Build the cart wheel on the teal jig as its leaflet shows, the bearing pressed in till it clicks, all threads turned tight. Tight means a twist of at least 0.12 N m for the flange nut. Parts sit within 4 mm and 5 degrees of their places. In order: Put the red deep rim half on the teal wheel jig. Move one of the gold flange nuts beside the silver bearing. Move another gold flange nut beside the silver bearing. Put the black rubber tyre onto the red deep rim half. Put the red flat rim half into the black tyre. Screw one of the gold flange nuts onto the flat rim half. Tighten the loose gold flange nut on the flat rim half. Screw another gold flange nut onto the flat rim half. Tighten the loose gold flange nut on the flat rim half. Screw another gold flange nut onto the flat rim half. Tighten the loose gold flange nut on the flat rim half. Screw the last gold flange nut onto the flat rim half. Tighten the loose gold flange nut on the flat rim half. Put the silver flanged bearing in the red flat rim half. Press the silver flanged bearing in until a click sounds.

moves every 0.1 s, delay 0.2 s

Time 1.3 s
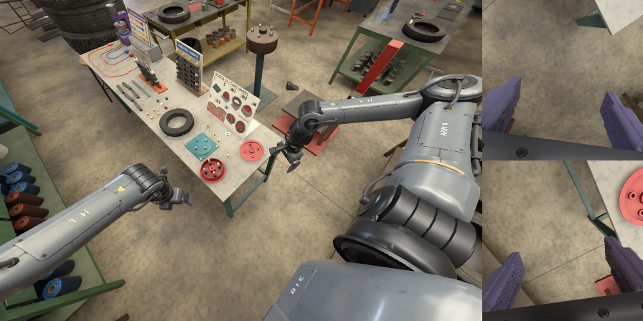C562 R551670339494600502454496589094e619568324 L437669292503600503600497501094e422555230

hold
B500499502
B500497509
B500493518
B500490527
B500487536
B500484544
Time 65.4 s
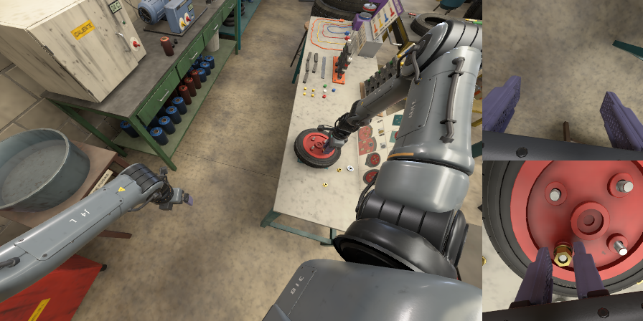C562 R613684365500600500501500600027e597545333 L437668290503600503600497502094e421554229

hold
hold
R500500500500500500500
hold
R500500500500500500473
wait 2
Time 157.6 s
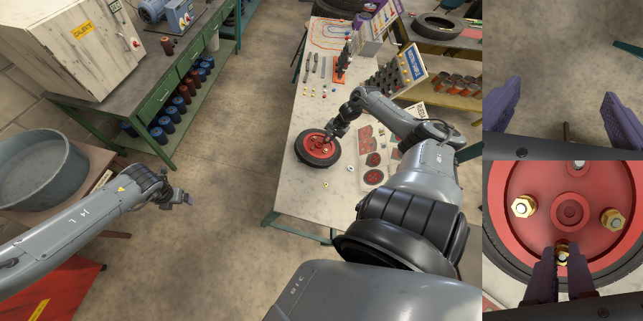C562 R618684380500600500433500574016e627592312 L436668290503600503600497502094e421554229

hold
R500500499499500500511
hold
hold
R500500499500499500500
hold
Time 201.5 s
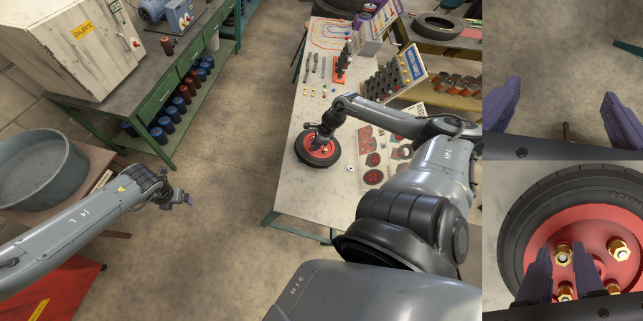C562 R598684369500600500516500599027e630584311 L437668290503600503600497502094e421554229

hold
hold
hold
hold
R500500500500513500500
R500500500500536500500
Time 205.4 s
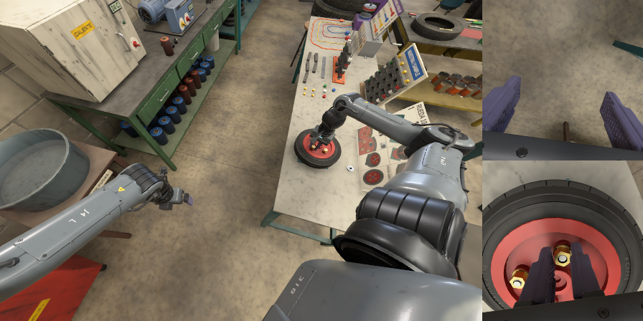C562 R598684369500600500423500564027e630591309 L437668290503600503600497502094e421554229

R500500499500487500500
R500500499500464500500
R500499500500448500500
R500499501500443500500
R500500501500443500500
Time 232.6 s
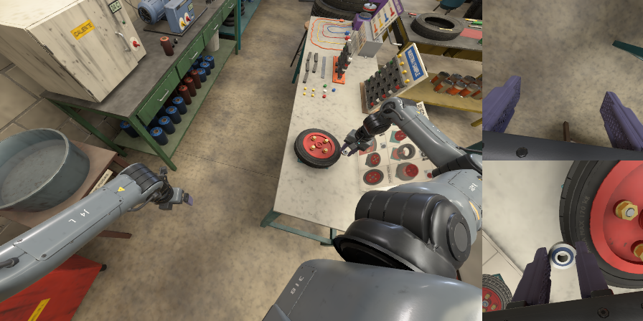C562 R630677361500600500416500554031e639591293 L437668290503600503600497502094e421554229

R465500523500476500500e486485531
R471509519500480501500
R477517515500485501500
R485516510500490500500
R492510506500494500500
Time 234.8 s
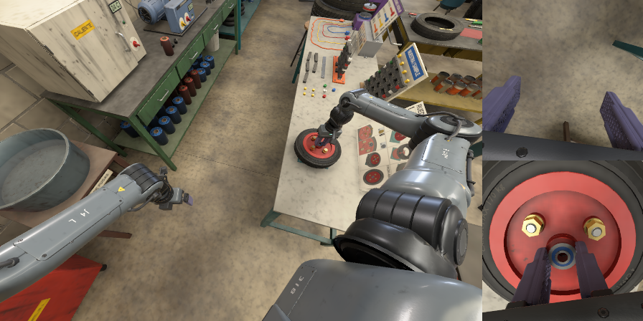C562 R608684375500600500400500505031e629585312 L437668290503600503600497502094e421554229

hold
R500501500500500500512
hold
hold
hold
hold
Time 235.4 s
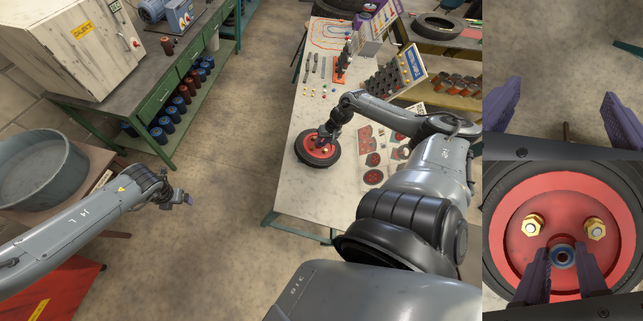C562 R608685375500600500400500505031e629585312 L437668290503600503600497502094e421554229

hold
R500499500
R500497500
R500495500
R500494500
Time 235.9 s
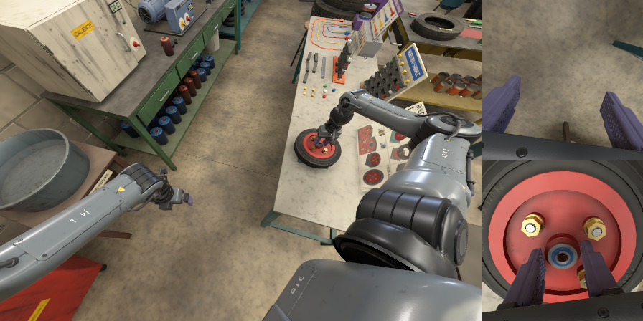C562 R608684375500600500400500505043e629585312 L437668290503600503600497502094e421554229

R501494500
R501496500
hold
hold
hold
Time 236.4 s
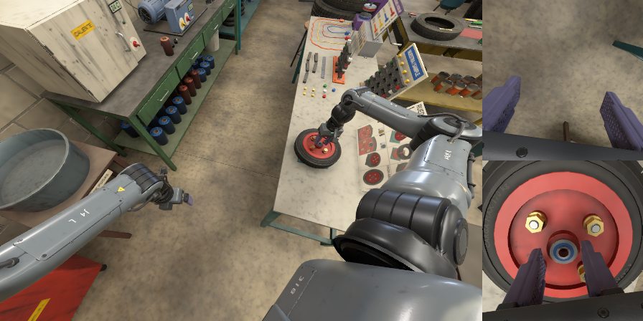C562 R608682375500600500400500505043e629585311 L436668290503600503600497502094e421554229

R500500500500500500460
R500500500501500500460
R500500500501500500460
hold
R500500500500500500463
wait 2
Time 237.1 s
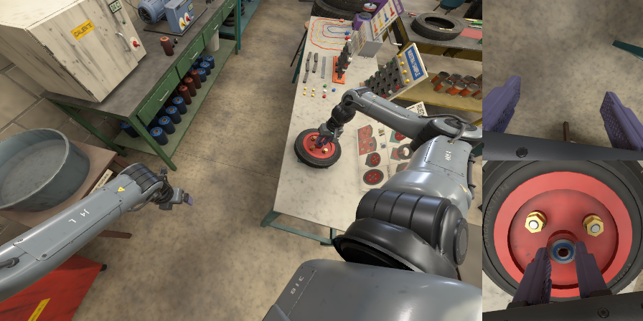C562 R608682375500600501400500505016e630585311 L437668290503600503600497502094e421554229

hold
hold
R499502500
R499504500
R500506500
R500507500
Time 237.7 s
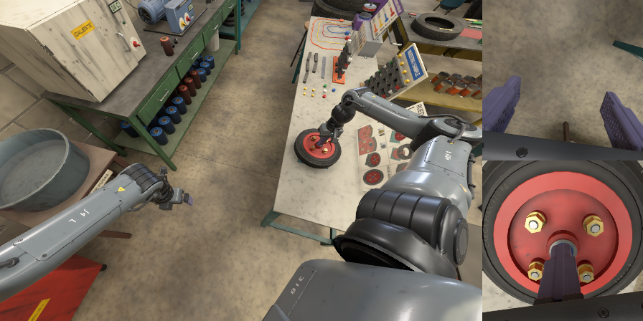C562 R608683375500600500400500505000e630585311 L437668290503600503600497502094e421554229

R501508500
R501512500
R501514500e498504501
R500515500e498507500
Re498506501
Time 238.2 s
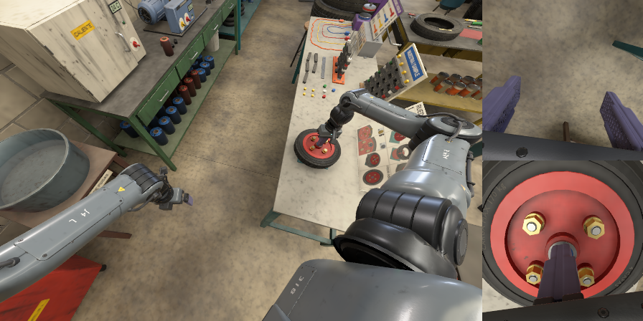C562 R608684375500600500400500505000e629585312 L437668290503600503600497502094e421554229

R500514500
R500509500
R500503500
R500499500
R500496500
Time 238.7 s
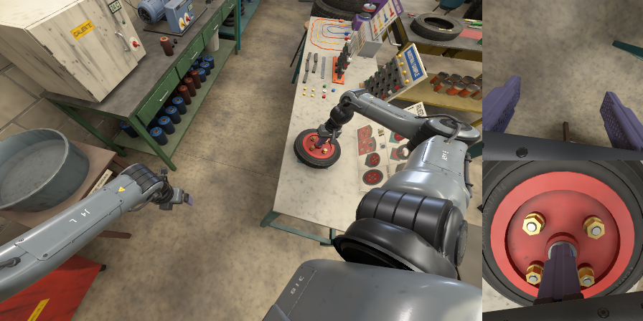C562 R608684375500600500400500505000e629587311 L437668290503600503600497502094e421554229

hold
R501498500
hold
R500500500
R500500500500500500540
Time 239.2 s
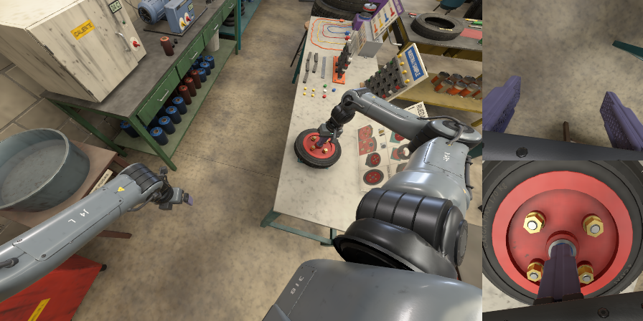C562 R608682375500600500400500505000e630587310 L437668290503600503600497502094e421554229

R500500500500500500540
R500500500500500500540
R500501500500500500540
hold
R500500500
hold
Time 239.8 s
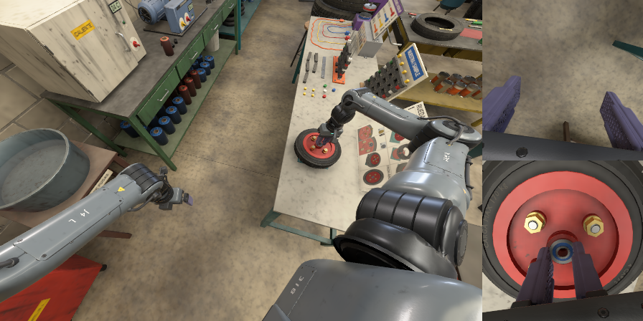C562 R608683375500600500400500505039e630587310 L437668290503600503600497502094e421554229

R500502500
R500504500
R499505500
R499505500
R500503500
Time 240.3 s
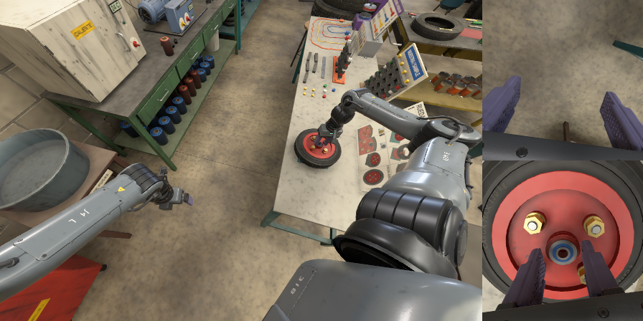C562 R608684375500600500400500505043e629587311 L437668290503600503600497502094e421554229

hold
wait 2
R500500500500500500460
R500500500500500500460
R500500500500500500460
hold
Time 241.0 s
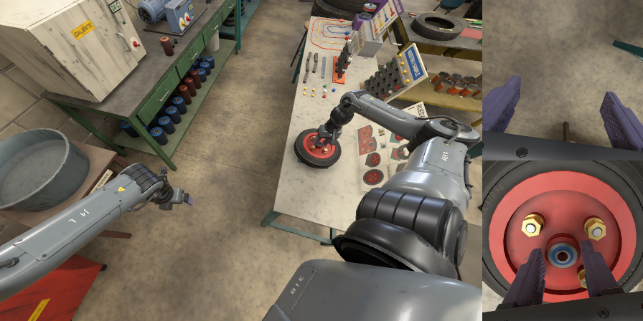C562 R608685375500600500400500505043e629587311 L437668290503600503600497502094e421554229

R500500500500500500460
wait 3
R500499500
R500498500
hold
R500497500
hold
hold
R500497500499500500512
hold
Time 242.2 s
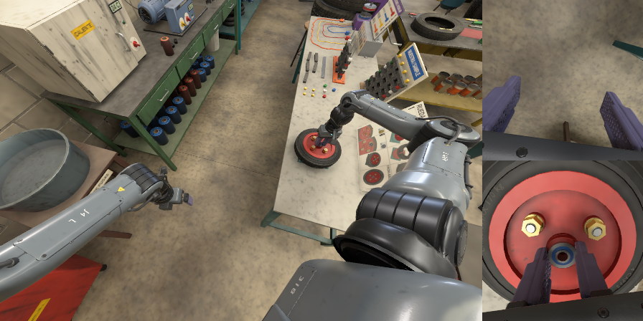C562 R608685375500600501400500505031e629587311 L436668290503600503600497502094e421554229

hold
hold
hold
hold
R500499500
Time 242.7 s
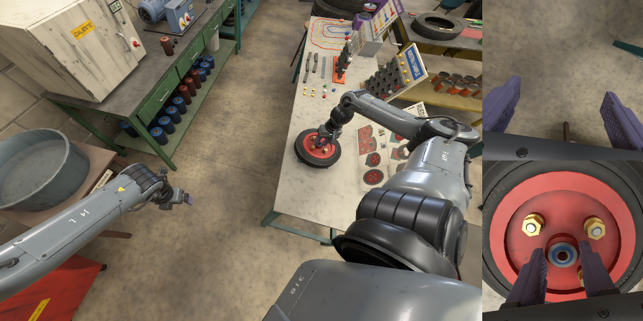C562 R608684375500600500400500505043e629587311 L437668290503600503600497502094e421554229

R500495500
R498488497503499499500
R496480492507499498500
R495475485511500496500
R494470480516501494500
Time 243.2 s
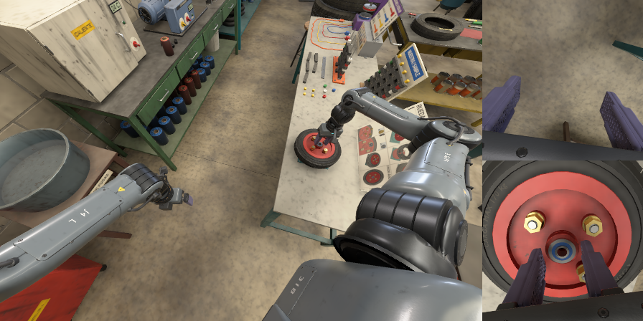C562 R607680374501600503400501504043e633589305 L437668291503600503600497502094e421554229

R492467478519500493500
R491466477520500492500e516508456
R491466477520500492500e513504460
R492468478519500493500e510503463
R493475481515500495500
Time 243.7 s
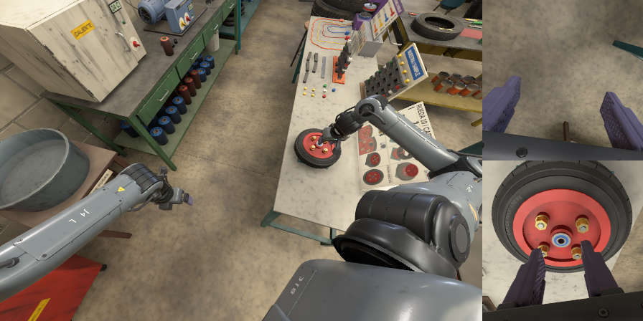C562 R603662363513593535401512506043e642595281 L436668290503600503600497502094e421554229

R494483487510500497500
R496490494506500498500
hold
hold
R500500500
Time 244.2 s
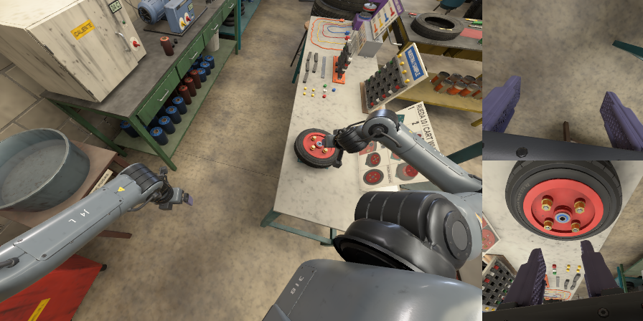C562 R601652356520582554402517509043e644596272 L436668290503600503600497502094e421554229

hold
hold
hold
hold
hold
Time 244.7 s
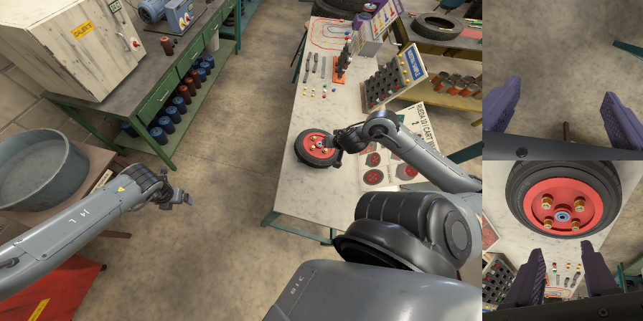C562 R601652355520582554402517509043e644596272 L437668290503600503600497502094e421554229

hold
hold
hold
hold
hold
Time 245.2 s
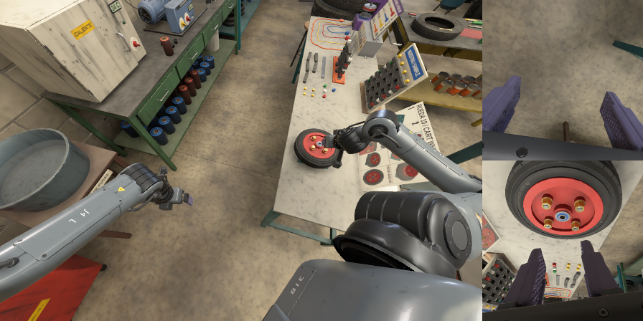C562 R601652355520582554402517509043e644596272 L437668290503600503600497502094e421554229

done
